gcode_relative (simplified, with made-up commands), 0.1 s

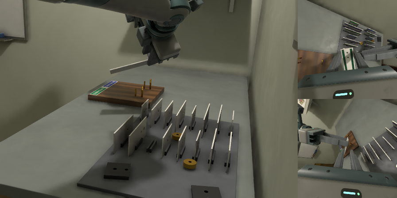R 585 -311 189, 19 82 -54, 26 -57 -78, 22. L 623 -244 173, 18 -47 -86, -27 -87 42, 50. Base. Camera 292 -1109 338, 33 89 -30, 94 -33 6

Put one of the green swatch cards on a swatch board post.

T1 G91 G1 X13.2 Y-7.2 Z-6.3 A-4.6 B-0.5 C3.3 S22.4
T2 G91 G1 X0.5 Y15.8 Z-11.6 A4.2 B1.0 C-3.1 S43.6
